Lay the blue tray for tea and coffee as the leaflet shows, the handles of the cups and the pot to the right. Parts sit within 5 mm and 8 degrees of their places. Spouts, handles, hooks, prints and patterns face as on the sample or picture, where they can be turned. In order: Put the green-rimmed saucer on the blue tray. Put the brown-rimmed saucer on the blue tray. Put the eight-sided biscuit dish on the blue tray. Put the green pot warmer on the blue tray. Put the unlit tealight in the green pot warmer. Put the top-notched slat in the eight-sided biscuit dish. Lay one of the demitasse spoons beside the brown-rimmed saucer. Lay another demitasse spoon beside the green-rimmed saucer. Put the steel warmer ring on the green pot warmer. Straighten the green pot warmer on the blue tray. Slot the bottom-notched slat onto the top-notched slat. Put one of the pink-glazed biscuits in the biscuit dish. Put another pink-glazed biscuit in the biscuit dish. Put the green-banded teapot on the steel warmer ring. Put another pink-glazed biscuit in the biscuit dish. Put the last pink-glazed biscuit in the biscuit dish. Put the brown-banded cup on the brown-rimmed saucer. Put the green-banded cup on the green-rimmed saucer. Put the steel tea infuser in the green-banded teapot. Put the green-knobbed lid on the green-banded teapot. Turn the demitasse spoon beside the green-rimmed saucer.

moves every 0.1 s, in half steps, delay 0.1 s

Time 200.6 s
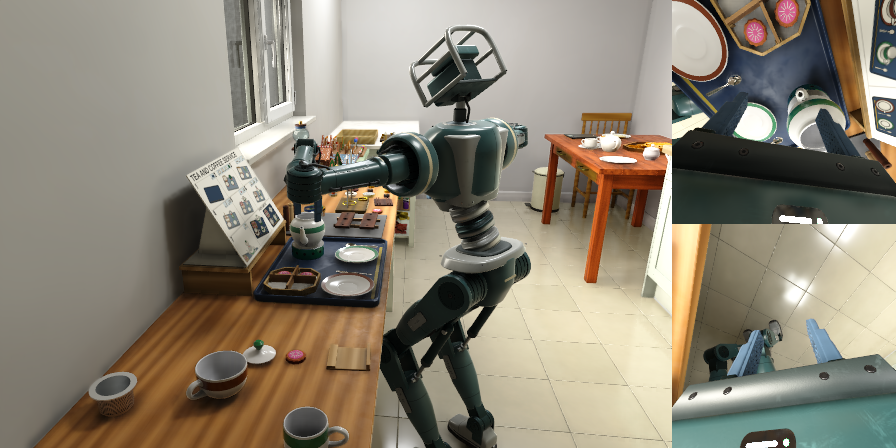C519 R598642749501600499584500554057e670578733 L475621622498600500433499574090e480574547

R411514538502516500500 L507538402e582478415
R409514538502516500500e408510532 L506550412
R409514538500518500500 L504552432
R411514538500518500500 L502546452
R411516538502516500500 L501528474
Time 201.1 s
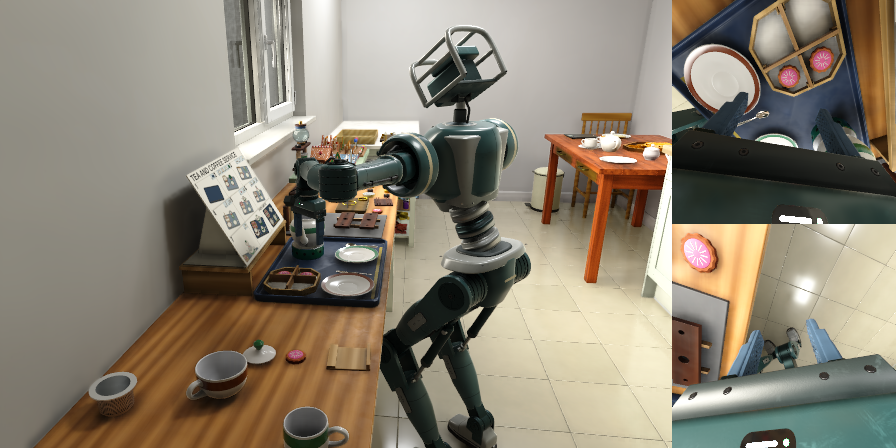C519 R574647759501600499592499539057e645582742 L477632598499600500433500574090e500567527

R411516538502516502500 L501510492
R413518538502516502500
R419520535502516500500 L500500500
R430520530502514500500
R447518524500510500500
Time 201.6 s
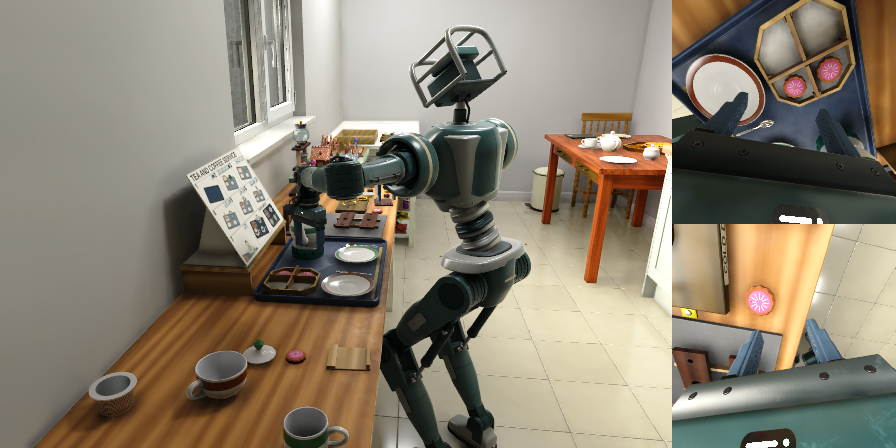C519 R550651768501600499597499524057e619586742 L477635595499600500433500574090e502566526

R472512515
R491504505502502502500
hold
hold
hold
